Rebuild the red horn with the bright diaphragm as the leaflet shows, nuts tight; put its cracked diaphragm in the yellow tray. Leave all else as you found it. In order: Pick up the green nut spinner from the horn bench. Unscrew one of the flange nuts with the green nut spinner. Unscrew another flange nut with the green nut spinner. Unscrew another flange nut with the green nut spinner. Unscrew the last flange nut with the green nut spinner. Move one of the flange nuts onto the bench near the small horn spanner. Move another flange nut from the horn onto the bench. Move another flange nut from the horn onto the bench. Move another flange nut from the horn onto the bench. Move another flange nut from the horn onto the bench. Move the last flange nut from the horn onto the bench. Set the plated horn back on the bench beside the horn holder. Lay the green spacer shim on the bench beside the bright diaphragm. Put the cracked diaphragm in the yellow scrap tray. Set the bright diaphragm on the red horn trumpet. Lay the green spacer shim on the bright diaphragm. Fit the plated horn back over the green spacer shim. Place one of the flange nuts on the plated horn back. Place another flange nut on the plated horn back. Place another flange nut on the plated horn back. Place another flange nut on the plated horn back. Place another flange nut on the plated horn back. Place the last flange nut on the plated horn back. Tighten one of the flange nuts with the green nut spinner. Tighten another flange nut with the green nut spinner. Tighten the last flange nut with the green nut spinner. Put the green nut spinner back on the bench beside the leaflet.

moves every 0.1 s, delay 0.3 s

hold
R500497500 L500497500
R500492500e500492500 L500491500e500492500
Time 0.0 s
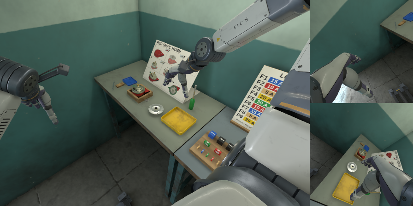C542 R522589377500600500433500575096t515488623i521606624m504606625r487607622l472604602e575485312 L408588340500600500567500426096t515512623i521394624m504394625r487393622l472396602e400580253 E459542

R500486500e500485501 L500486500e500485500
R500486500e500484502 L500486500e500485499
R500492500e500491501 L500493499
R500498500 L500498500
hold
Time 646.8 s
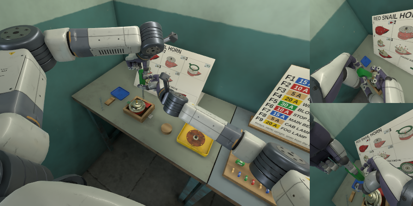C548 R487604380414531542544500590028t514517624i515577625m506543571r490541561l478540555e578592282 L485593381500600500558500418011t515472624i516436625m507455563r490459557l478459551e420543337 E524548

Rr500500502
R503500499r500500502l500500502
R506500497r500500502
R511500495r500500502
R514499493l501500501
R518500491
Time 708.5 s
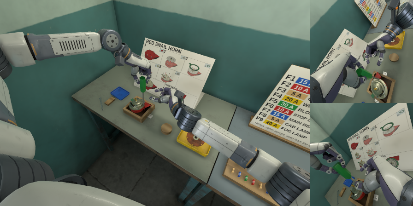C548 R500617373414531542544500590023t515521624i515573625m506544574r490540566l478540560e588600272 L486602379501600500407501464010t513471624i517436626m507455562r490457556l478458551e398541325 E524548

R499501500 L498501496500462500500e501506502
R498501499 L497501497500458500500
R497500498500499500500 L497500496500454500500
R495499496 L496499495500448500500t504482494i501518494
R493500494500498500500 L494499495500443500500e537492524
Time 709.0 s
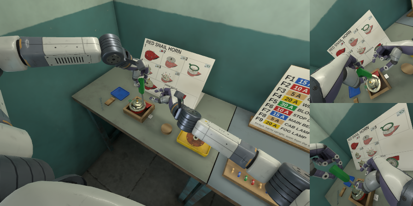C548 R500617372415531542544500590023t515521624i515573625m506544574r490540566l478540560e588600272 L485601376501600500447501415011t514472624i517436625m507455562r490457556l478458551e395540322 E524548

R490500492500497500500 L493500495500440500500e542490525
R490500492500497500500 L493500496500439501500e547492525
R490500492500498500500 L492500496500439501500e546498522
R490500492500498500500 L492500496499440501500e544492517
R492500494500498500500 L492502496499440501500e544481512
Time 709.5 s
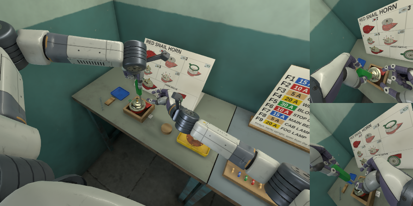C548 R496617370413531539541500591023t515521624i515573625m506544574r490540566l478540560e587600272 L482601373502600501539501408011t516471624i515436625m507455562r490457556l478458551e408538331 E524548

R494500496 L492503498499441501500e541477508
L494502500499452501500e529486505
R499500499 L495502501499466500500e517494503
L497501500499483500500e508497501
hold
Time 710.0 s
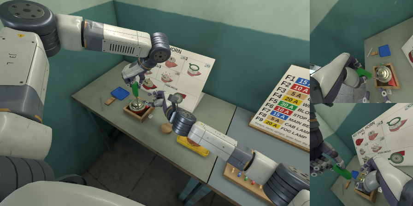C548 R492617366412531536538500592023t515521624i515573625m506544574r490540566l478540560e586601272 L478602372499600502599501487011t516471624i515436625m507455562r490457556l478458551e429532339 E524548

L500499499500499500500
hold
hold
L506503502499494500500
L511504503498489499500e516501503
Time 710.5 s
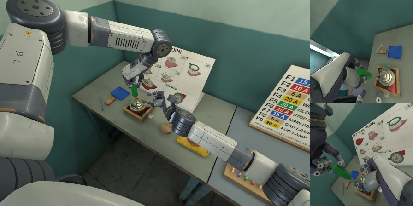C548 R492617366412531536538500592023t515521624i515573625m506544574r490540566l478540560e586601272 L477603372499600501600501510011t516471624i515436625m507455562r490457556l478458551e434530340 E524548

L510503502499491499500e514498502
L505501501
L501500499500499500500
Lt500482495
hold
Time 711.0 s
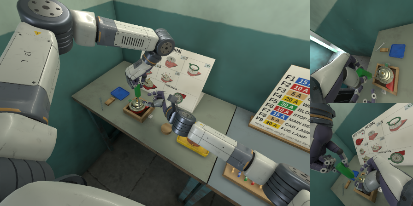C548 R492617366412531536538500592023t515521624i515573625m506544574r490540566l478540560e586601272 L480604373499600499598501521011t516471624i515436625m507455562r490457556l478458551e438530340 E524548

hold
hold
L500499501
L499500502
L499501502
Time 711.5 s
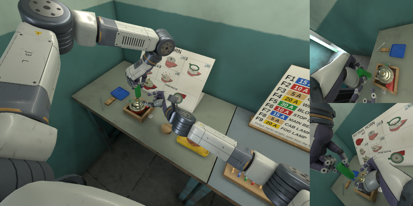C548 R492617366412531536538500592023t515521624i515573625m506544574r490540566l478540560e586601272 L480604372499600499598501521011t515471624i515436625m507455562r490457556l478458551e439530340 E524548

L500503501
hold
hold
hold
hold
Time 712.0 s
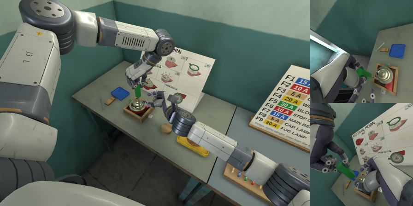C548 R492617366412531536538500592023t515521624i515573625m506544574r490540566l478540560e586601272 L480605373500600499598501521011t515471624i515436625m507455562r490457556l478458551e439530341 E524548

hold
L499500500
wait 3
L500498500
hold
hold
L500501500
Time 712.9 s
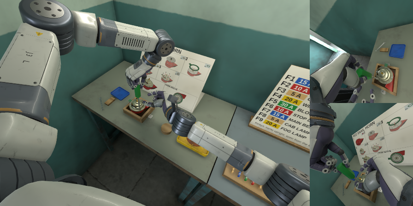C548 R492617366412531536538500592023t515521624i515573625m506544574r490540566l478540560e586601272 L480605373499600499598501521011t515471624i515436625m507455562r490457556l478458551e439531341 E524548

hold
hold
hold
L501499499
L501498499
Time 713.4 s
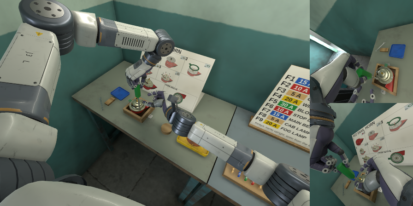C548 R492617366412531536538500592023t515521624i515573625m506544574r490540566l478540560e586601272 L480605373499600499598501521011t515471624i515436625m507455562r490457556l478458551e439531341 E524548

L500499500
hold
L500501500
hold
hold
hold
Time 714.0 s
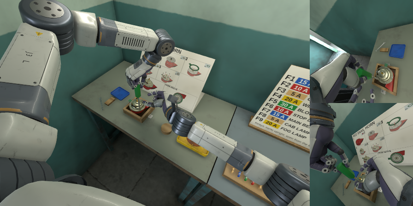C548 R492617366412531536538500592023t515521624i515573625m506544574r490540566l478540560e586601272 L480605373499600499598501521011t515471624i515436625m507455562r490457556l478458551e439531341 E524548

L500501500
L500502500
L500502500
L500502500
hold
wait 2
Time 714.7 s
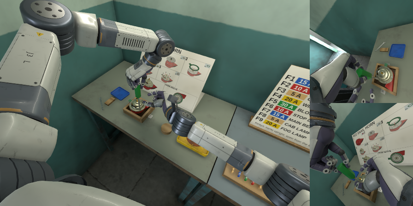C548 R492617366412531536538500592023t515521624i515573625m506544574r490540566l478540560e586601272 L480605373499600499598501521011t515471624i515436625m507455562r490457556l478458551e439531341 E524548

L500502500500510500500
L500502500500519500500
L500502500500524500500
L500502501500525500500
L500502501500525500500e490492496
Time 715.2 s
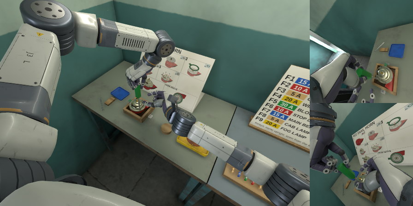C548 R492617366412531536538500592023t515521624i515573625m506544574r490540566l478540560e586601272 L480605373499600500599501517011t515471624i515436625m507455562r490457556l478458551e438531341 E524548

L500502500499525500500
L500502500499525500500
L500501500500525500500
L500500500500524500500
L500500500500524500500
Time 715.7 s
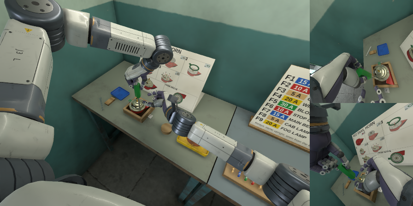C547 R492617366412531536538500592023t515521624i515573625m506544574r490540566l478540560e586601272 L480605373499600500597501474011t515471624i515436625m507455562r490457556l478458551e434528339 E524548

L501500500500524500500e485494494
L501500500500520500500e484499495
L500500500500496500500
L499500500501469500500
L500500501501454500500
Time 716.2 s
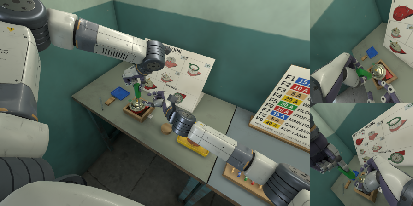C548 R492617366412531536538500592023t515521624i515573625m506544574r490540566l478540560e586601272 L480606373499600500576500435011t515471624i515436625m507455562r490457556l478458551e426526337 E524548

L500500500500451500500e527509509
L499500500499451500500t503482495
L499500499500455500500
L499500499500471500500
L500499500500489500500
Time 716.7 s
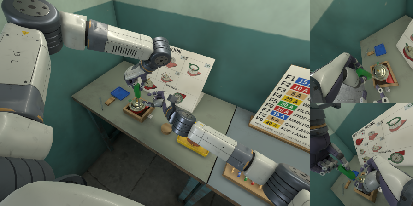C548 R492617366412531536538500592023t515521624i515573625m506544574r490540566l478540560e586601272 L480606373499600500597501478011t515471624i515436625m507455562r490457556l478458551e433530339 E524548

hold
L500500500500500500500
hold
L499500500500505500500t501484495i503517494
L500500500500515500500t501485496i503516495
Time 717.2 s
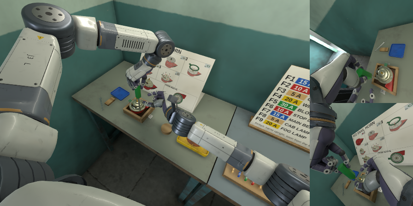C548 R492617366412531536538500592023t515521624i515573625m506544574r490540566l478540560e586601272 L480606373500600499598501521011t516472624i515436625m507455562r490457556l478458551e438533341 E524548

L500500500500528500500i503515495e491490496
L500500500500542500500t501486496i502514495
L500500500500552500500
L501500500500555500500t501487496i502514496e469490490
L501500500500556499500i502513496
